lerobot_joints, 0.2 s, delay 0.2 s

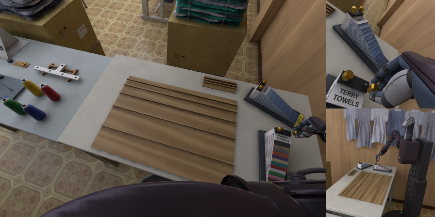R joints 4 109 -65 110 -2 -22 130, 288 -523 901, 0 2 -100, 82 -57 -1, 7, tips 12 23 104, 20 45 106, 5 40 106, -8 36 47, -18 35 43. Torso joints 723. Base. Head -3 60. Camera 116 -7 1427, 50 -2 -87, -5 -100 0
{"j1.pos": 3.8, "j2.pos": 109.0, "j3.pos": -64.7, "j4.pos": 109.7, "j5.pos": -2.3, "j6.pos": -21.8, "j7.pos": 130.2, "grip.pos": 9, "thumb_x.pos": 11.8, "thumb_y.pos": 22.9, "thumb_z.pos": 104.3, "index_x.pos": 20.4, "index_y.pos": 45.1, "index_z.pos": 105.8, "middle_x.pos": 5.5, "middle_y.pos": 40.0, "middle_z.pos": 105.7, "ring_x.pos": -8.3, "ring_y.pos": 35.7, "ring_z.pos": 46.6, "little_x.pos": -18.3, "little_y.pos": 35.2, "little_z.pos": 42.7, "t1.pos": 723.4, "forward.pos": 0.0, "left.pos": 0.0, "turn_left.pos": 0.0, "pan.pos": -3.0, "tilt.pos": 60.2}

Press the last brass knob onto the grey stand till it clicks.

{"j1.pos": 2.8, "j2.pos": 107.6, "j3.pos": -62.4, "j4.pos": 110.1, "j5.pos": -1.2, "j6.pos": -24.9, "j7.pos": 128.4, "grip.pos": 0, "thumb_x.pos": 12.4, "thumb_y.pos": 35.3, "thumb_z.pos": 101.1, "index_x.pos": 17.9, "index_y.pos": 36.2, "index_z.pos": 102.4, "middle_x.pos": 4.9, "middle_y.pos": 36.1, "middle_z.pos": 103.9, "ring_x.pos": -8.3, "ring_y.pos": 35.9, "ring_z.pos": 46.3, "little_x.pos": -17.8, "little_y.pos": 34.4, "little_z.pos": 43.5, "t1.pos": 723.4, "forward.pos": 0.0, "left.pos": 0.0, "turn_left.pos": 0.0, "pan.pos": -2.9, "tilt.pos": 60.2}
